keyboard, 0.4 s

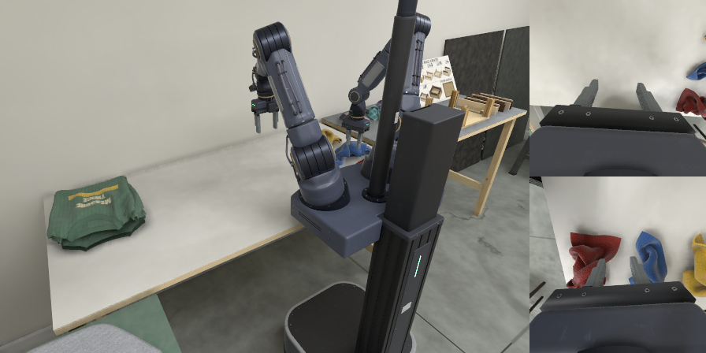R 380 633 1365, 0 100 0, -68 0 73, 44. L -5 507 1268, 0 100 0, 85 0 53, 70. Base. Camera 1589, -1 50 87, 100 3 0

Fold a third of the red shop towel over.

R> a1 f26 s2 q10 x3
